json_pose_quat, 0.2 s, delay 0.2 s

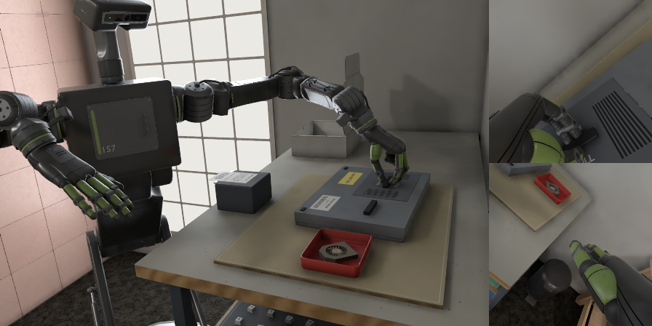R 417 -137 1004, -3 -3 -100, 70 71 -4, 29, tips 55 104 74, 27 143 97, 5 153 102, -17 145 98, -39 121 88. L 417 587 917, 1 0 -100, -82 -57 -1, 8, tips 15 -36 124, 23 -60 125, 7 -59 125, -10 -43 56, -22 -42 51. Base. Camera 1193 -136 1290, -88 37 -29, 41 91 -8
{"right": {"position": [0.417, -0.137, 1.004], "rotation": [0.008, -0.381, -0.924, 0.018], "gripper": 0.029, "thumb": [0.055, 0.104, 0.074], "index": [0.027, 0.143, 0.097], "middle": [0.005, 0.153, 0.102], "ring": [-0.017, 0.145, 0.098], "little": [-0.039, 0.121, 0.088]}, "left": {"position": [0.417, 0.587, 0.917], "rotation": [0.002, -0.885, 0.466, -0.007], "gripper": 0.008, "thumb": [0.015, -0.036, 0.124], "index": [0.023, -0.060, 0.125], "middle": [0.007, -0.059, 0.125], "ring": [-0.010, -0.043, 0.056], "little": [-0.022, -0.042, 0.051]}, "base": [0.000, 0.000, 0.000]}

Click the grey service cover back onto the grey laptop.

{"right": {"position": [0.416, -0.139, 1.004], "index": [0.027, 0.144, 0.096], "middle": [0.004, 0.153, 0.102], "ring": [-0.018, 0.145, 0.098], "little": [-0.040, 0.123, 0.085]}, "left": {"position": [0.415, 0.587, 0.902], "rotation": [-0.006, -0.883, 0.470, 0.006], "gripper": 0.000, "thumb": [0.017, -0.059, 0.115], "index": [0.022, -0.048, 0.121], "middle": [0.005, -0.047, 0.120], "little": [-0.021, -0.041, 0.051]}}
